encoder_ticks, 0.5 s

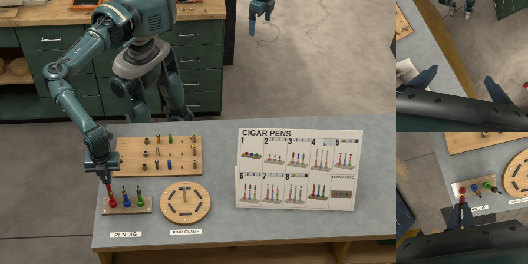R joints 92 86 -99 69 -88 83 -145, 370 -647 164, 0 -1 -100, 79 62 -1, 7. L joints 120 32 -101 87 -65 97 -126, 479 149 375, 0 0 -100, 0 100 0, 110. Torso joints 490. Base. Camera 1190 -1234 1441, -40 54 -74, 81 58 -1
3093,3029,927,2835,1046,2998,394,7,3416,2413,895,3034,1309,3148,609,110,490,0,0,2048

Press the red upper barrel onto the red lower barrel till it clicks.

3069,3023,916,2826,1059,2966,390,0,3416,2411,894,3032,1310,3148,609,110,490,0,0,2048
